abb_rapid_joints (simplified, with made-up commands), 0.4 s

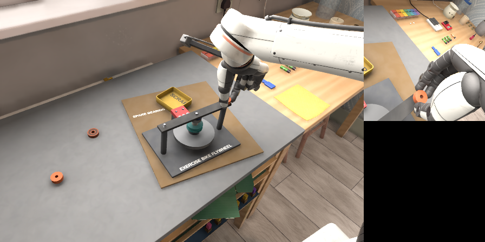R joints -20 -2 105 -64 86 65, 568 38 141, 1 1 -100, 51 -86 0, 18, tips 18 45 176, 33 86 178, 8 83 177, -14 61 79, -31 59 72. Torso joints 291. Base. Camera 125 488 641, 59 -40 -70, -50 -86 7
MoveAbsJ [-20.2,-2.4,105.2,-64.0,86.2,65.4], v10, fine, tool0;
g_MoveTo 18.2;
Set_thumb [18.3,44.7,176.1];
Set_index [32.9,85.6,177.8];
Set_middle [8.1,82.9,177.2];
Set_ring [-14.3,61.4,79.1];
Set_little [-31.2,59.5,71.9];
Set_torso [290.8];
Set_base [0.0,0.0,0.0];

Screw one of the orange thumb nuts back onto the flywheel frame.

MoveAbsJ [-20.8,10.3,90.4,-72.9,115.6,76.1], v150, fine, tool0;
g_MoveTo 0.6;
Set_thumb [28.5,77.9,164.3];
Set_index [30.8,68.5,172.0];
Set_middle [8.1,69.7,170.2];
Set_ring [-14.5,61.9,78.7];
Set_little [-30.3,58.8,72.8];
Set_base [-0.1,-0.1,0.0];
